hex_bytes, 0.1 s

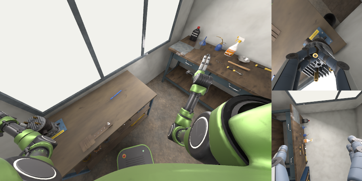R 489 492 562, 46 0 89, 0 -100 0, 126, tips 0 -87 139, 12 86 140, -12 85 140. L -827 759 179, 4 100 -2, -99 5 16, 1, tips 0 11 144, 12 -10 146, -12 -3 144. Base. Camera 1029, 0 82 57, 100 0 0

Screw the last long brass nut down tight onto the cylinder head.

7FC7FE80380080080000F800800800800800800800800800800800800800800800D538008127FD8007F07FD8007E57FD800800800
